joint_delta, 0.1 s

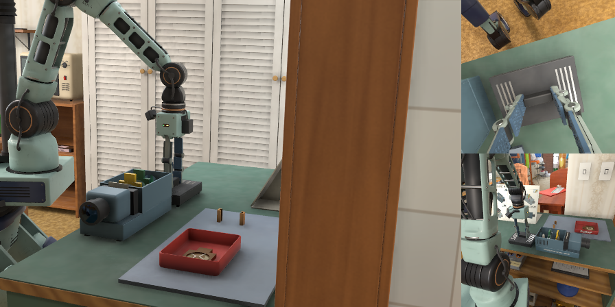R joints 17 13 10 120 -3 47 15, 422 -59 57, 0 0 -100, 35 94 0, 49. Torso joints 232. Camera 514 -1510 436, 4 98 -21, 100 -4 3

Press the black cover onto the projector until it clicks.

R501495500496501508499490
